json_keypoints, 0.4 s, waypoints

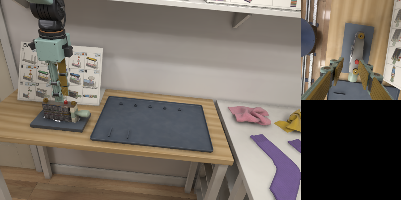R 675 -14 165, 1 0 -100, 100 0 1, 45. Base. Camera -104 -395 644, 86 1 -52, 6 -100 8
{"arm": {"points": [674.1, -13.5, 284.7, 642.8, -13.6, 164.4, 707.8, -13.7, 165.1]}, "base": [0.0, 0.0, 0.000]}

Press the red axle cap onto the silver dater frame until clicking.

{"arm": {"points": [633.2, -13.0, 332.6, 601.1, -12.9, 212.5, 666.0, -13.0, 212.6]}}
